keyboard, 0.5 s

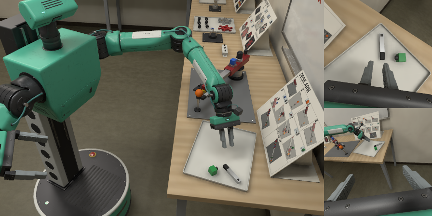R -322 590 516, 85 44 28, 25 12 -96, 110. L 272 839 802, 16 85 -51, -95 0 -30, 22. Base. Camera 938, 0 63 78, 100 -1 0

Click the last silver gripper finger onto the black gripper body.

L> d6 f15 s58 k1 q10 l1
